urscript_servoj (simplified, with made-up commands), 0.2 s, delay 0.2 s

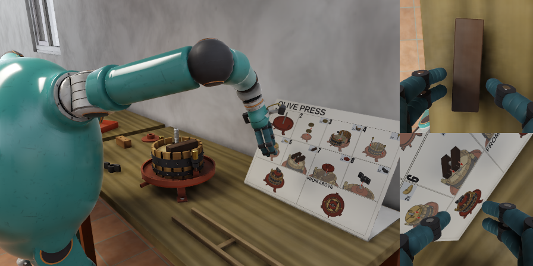R joints 84 103 -85 109 -101 61 12, 460 -504 975, 35 -20 -91, -89 -37 -26, 37, tips 0 -28 145, 12 26 147, -12 27 147. L joints 82 86 -100 133 -117 72 53, 324 356 839, 9 25 -96, 94 -34 0, 46, tips 0 32 146, 12 -31 146, -12 -31 147. Torso joints 478. Base. Camera -457 -962 1338, 74 60 -30, 62 -78 -3
right: servoj([1.4577, 1.7905, -1.4789, 1.9046, -1.7577, 1.0562, 0.2127])
right: rq_move(180)
right: set_thumb([0.000, -0.028, 0.145])
right: set_index([0.012, 0.026, 0.147])
right: set_middle([-0.012, 0.027, 0.147])
left: servoj([1.4229, 1.4971, -1.7429, 2.3194, -2.0435, 1.2511, 0.9188])
left: rq_move(161)
left: set_thumb([0.000, 0.032, 0.146])
left: set_index([0.012, -0.031, 0.146])
left: set_middle([-0.012, -0.031, 0.147])
set_torso([0.478])
set_base([0.000, 0.000, 0.0000])

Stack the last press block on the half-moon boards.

right: set_thumb([0.000, -0.027, 0.146])
right: set_index([0.012, 0.025, 0.147])
left: servoj([1.4083, 1.4906, -1.7477, 2.3085, -2.0603, 1.2395, 0.9214])
